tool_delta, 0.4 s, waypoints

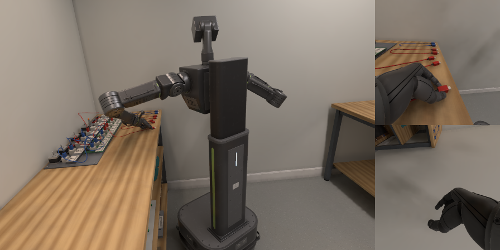R 344 388 1728, 14 68 72, -95 -12 30, 17, tips 13 19 104, 13 60 105, 5 36 62, -8 34 55, -18 33 50. L -269 515 1346, 67 72 19, 27 0 -96, 5, tips 14 -26 105, 13 -51 106, 5 -36 63, -8 -34 55, -18 -33 50. Base. Camera 526, -2 36 93, 100 6 0

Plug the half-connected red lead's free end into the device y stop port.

R500500500500500500499t500500500i500500500m500500500r500500500l501500499 L512500489500500500495t500489496i502511496m500500497r500500497l501500498
